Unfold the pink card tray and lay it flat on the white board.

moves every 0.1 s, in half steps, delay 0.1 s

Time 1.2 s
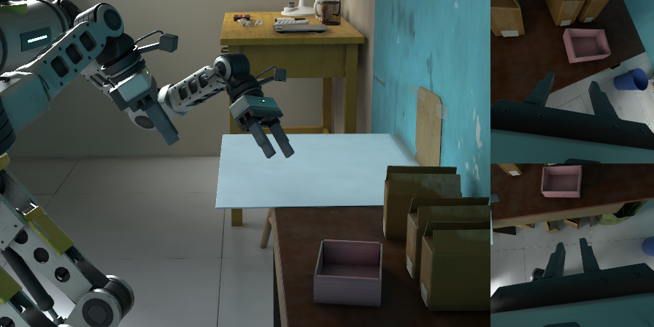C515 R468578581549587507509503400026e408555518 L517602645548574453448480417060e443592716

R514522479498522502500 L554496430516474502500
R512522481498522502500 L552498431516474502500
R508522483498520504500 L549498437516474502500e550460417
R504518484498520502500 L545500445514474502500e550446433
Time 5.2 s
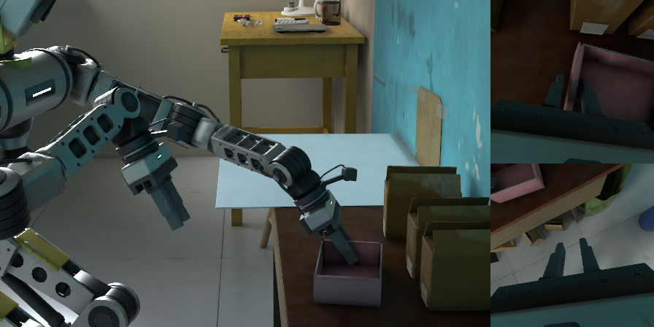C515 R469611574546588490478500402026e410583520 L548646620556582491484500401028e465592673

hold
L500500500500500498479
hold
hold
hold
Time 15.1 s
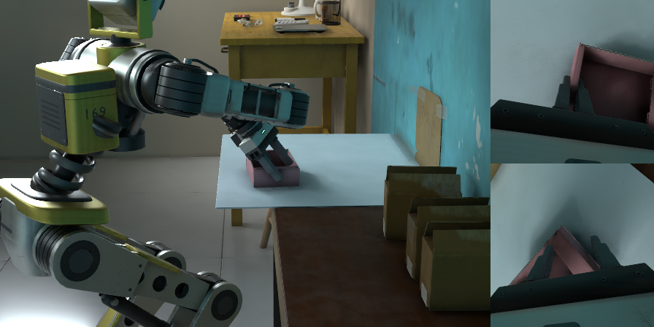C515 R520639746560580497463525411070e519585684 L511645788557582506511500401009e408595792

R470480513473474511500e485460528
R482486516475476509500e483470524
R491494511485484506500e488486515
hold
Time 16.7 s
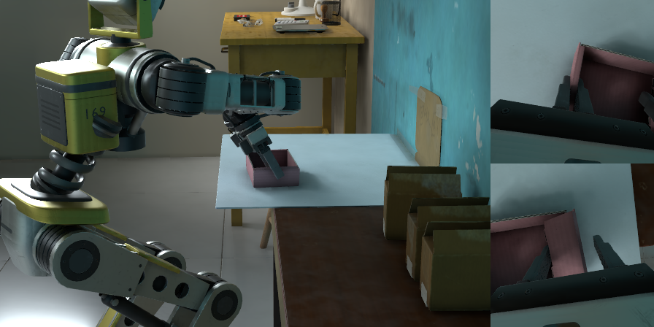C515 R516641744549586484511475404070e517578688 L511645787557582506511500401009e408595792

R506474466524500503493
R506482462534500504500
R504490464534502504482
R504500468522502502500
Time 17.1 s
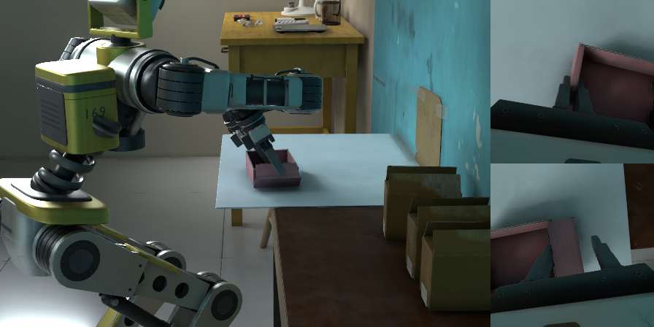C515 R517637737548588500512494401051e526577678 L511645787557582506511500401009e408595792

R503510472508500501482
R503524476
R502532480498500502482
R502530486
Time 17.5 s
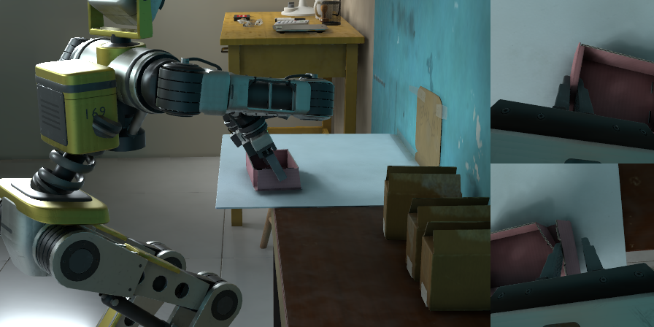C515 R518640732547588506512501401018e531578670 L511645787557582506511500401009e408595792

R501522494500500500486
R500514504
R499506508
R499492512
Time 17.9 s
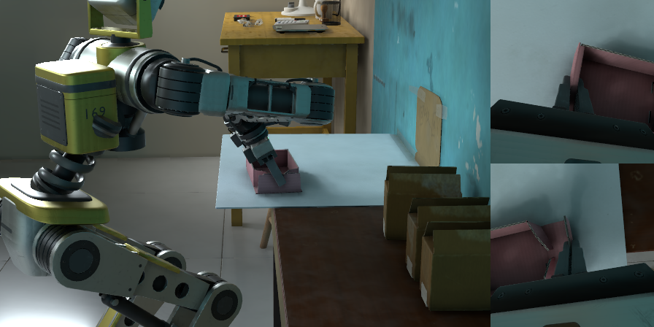C515 R518643731546588505511500401002e531580669 L511645787557582506511500401009e408595792

R498474514
R498462520
R497460526
R496464536506500501500
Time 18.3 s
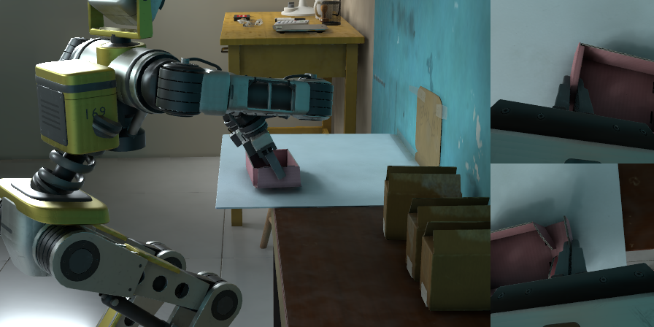C515 R518638733547588504511499401002e531578670 L511645788557582506511500401009e408595792

R493468542514500502500
R493476545522500502500
R493486542526500503500
R495496526520498502500
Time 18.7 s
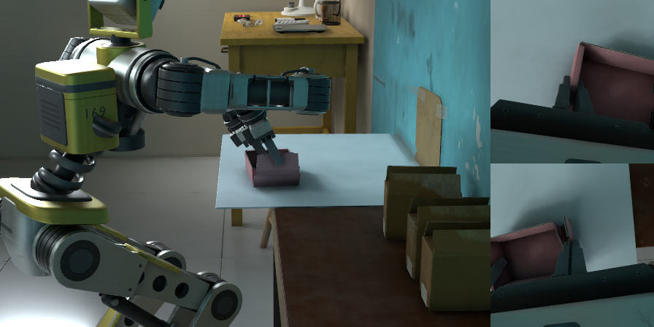C515 R517632740546588512511508401002e530576673 L511645789557582508512501401009e408595792

R498504502508498501540
R498512466488500499540
R500516432474500495540 L500504496
R495528421480500498530 L498494498
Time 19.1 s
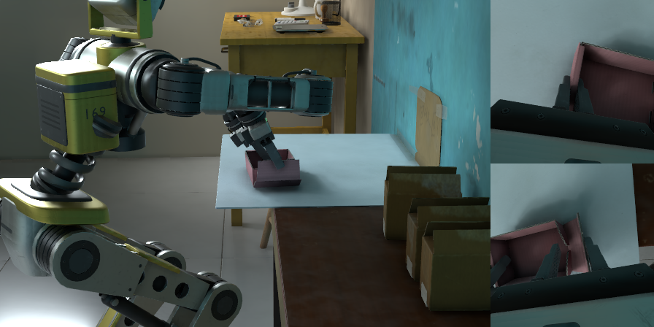C515 R516633737546588511511507401043e530576671 L511645788557582507511500401009e408595792

R490540428492500499500 L498484498
R488550450 L502474500
R489552475 L502472500
R493550491 L500480500
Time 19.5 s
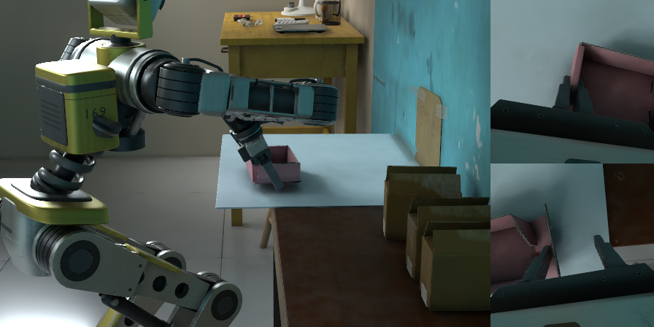C515 R514641724547588506511501401072e533580665 L511642788556582506511500401009e408594793

R498540498 L500494500
R500518498 L500508500
R503496494 L500518500
R508484485e509484489 L500526498502500500500
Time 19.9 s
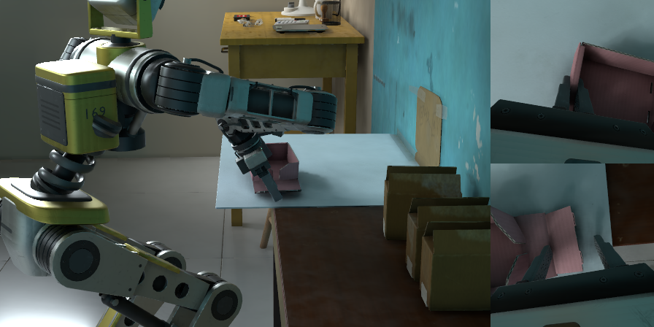C515 R514647723547588506511501401072e532584664 L511642788556582506511500401009e408594793

R510476479e514478481 L500528498508500501500
R510492483 L500520498508500501500
R507518491
R504530496
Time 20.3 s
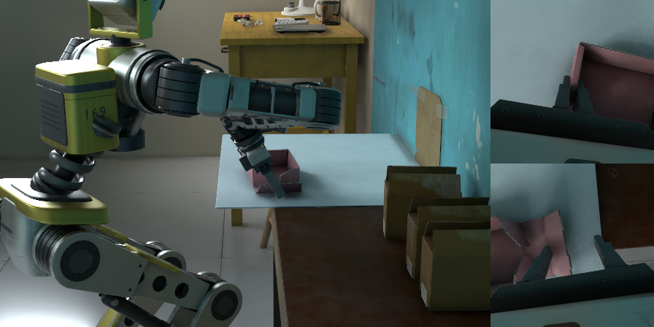C515 R516646720547588506511501401072e534582661 L511645787557582508511503401009e409596792

R502530498
R500520500
hold
R500516500
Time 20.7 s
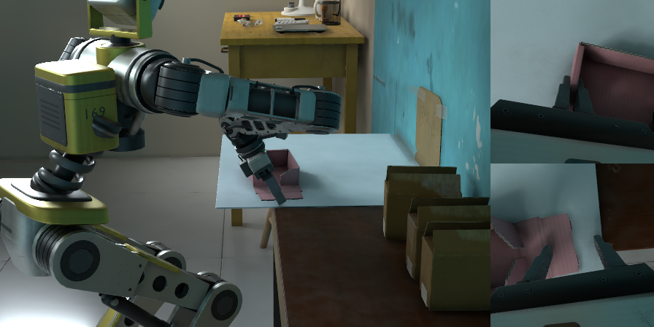C515 R516648719547588507511502401071e534583661 L511645787557582509511503401009e409596792

hold
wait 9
R502484514
R505454529494500501460
R505444545496500500460
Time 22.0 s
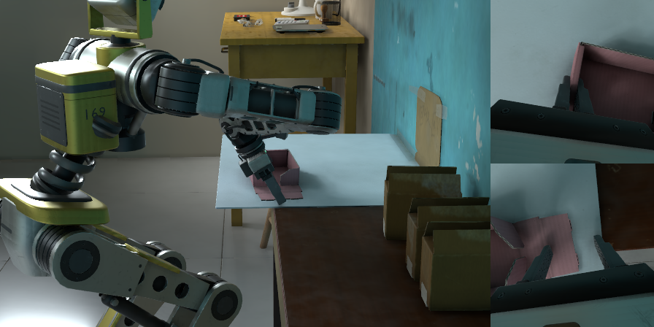C515 R516647720547588507511502401072e534583661 L511645787557582509511503401009e409596792

R500460550498500500460
R498470554500500500461
R497472558500498500500
R499482576502486500500
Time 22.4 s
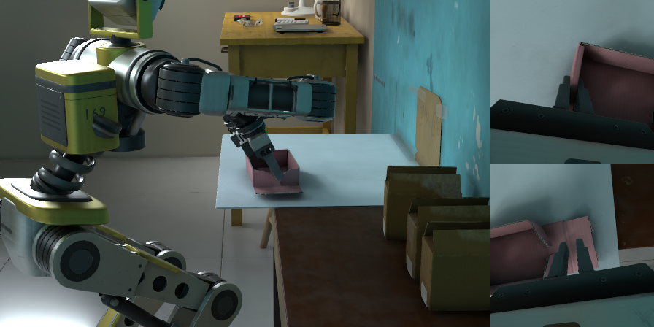C515 R516637730547588505511500401000e531578669 L511645787557582509511503401009e409596792

R498498592502476500500
R501526577502470498500
R505548547502468496500
R510554515504468498500
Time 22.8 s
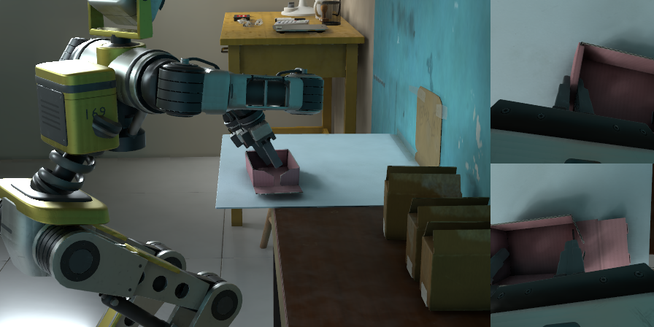C515 R516637747546588513525501403000e526577678 L511645787557582509511503401009e409596792

R515542496504470498500
R524526481502470498500e529496455
R531512473502470498500
R534502466502470498500
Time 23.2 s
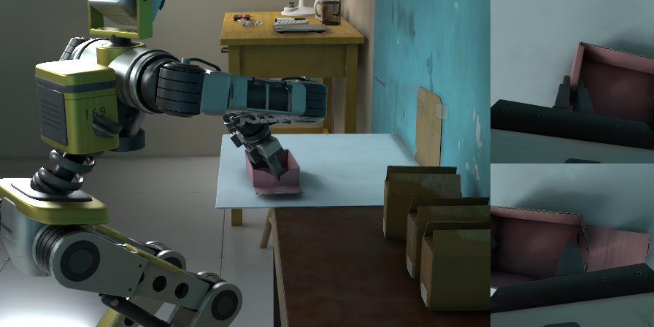C515 R520646747543587526549502413000e531579670 L511645787557582509511503401009e409596792

R532502463502470498500
R537502476502470498500
R537500490502470498500
R530500499502470498500
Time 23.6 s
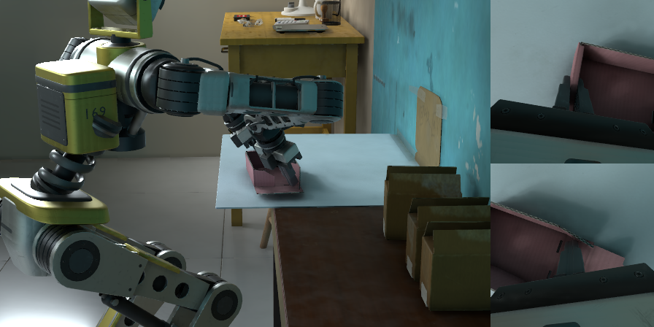C515 R526646741537586535565503424000e536577660 L511645787557582509511503401009e409596792

R514500502502470498500
R483500506502470498500
R454500517502470498500
R435500539502470498500e490496535
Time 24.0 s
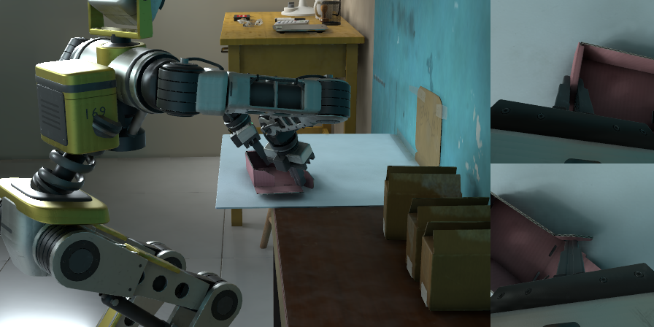C515 R529646741530585544580503441000e538576654 L511645787557582509511503401009e409596792

R432500551502470498500
R441500521502470498500
R456502479500470500500
R464500462502470500500
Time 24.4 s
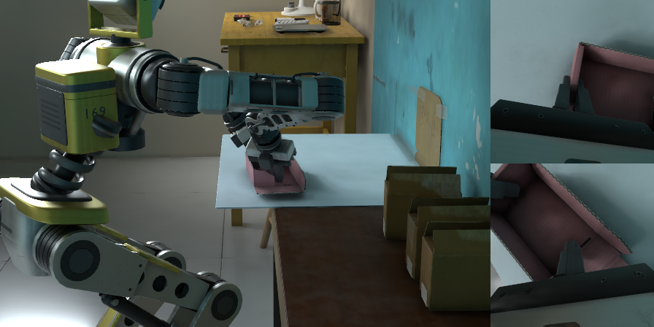C515 R515646748520584551592502460000e536576660 L511645787557582509511503401009e409596792

R462500465502470498500
R453502467502470498500e506494479
R451502468502470498500e506490483
R464500478502470498500
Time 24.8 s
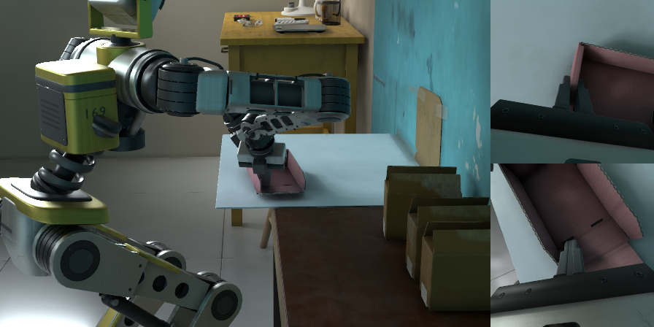C515 R505646740508583556599501484000e538574653 L511645787557582509511503401009e409596792

R481496490502470498500 L498504502502500502527
R508482499500470500500
R525464507500472500500 L500504502502498502535
R518444520502482500500e499436506 L504498502497486506500e504502498
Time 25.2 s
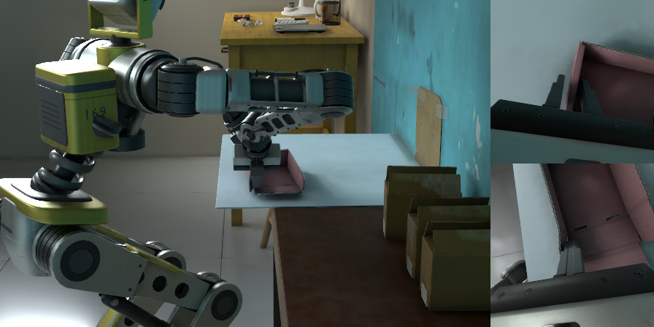C515 R503644738498582557600500504000e539570650 L511646787556582509511503401036e409596792

R494440532500494500532e493448523 L504492502491474511500
R477462544e489474541 L506488501486468513500
R472492549500500500500e484500555 L506490503485466512500
R480526548 L506490503485466512500
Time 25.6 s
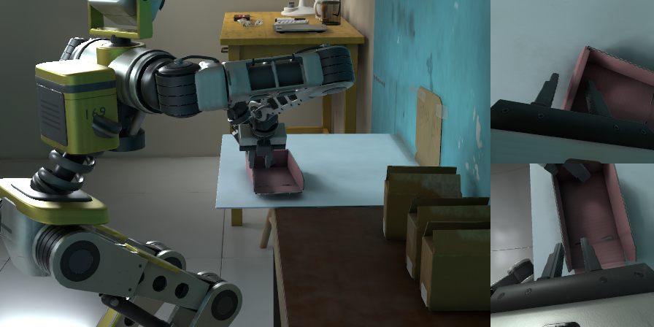C515 R502634745493582557599500511032e537560658 L512644788548587513529498404046e415596791

R491544543500500500495 L506490501486466515500
R496544534 L506490501486466515500
R495534526 L504492500486466513500
R498520514 L504490500486466513500
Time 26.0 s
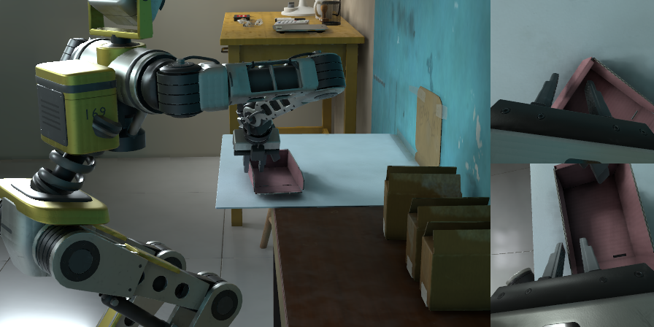C515 R500641753493582557599500512027e535566664 L513642788537592513550493414046e421595790

L504490498486470513500
L504494500491480507500
L502498500
hold
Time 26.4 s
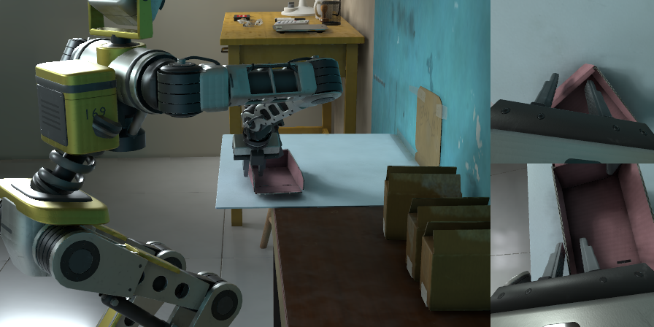C515 R500643755493582557599500512027e534568666 L514641788527596512568490427046e427594788

hold
R500500500500502500473 L500500496500504502474
L501500494
L500502496500498500500
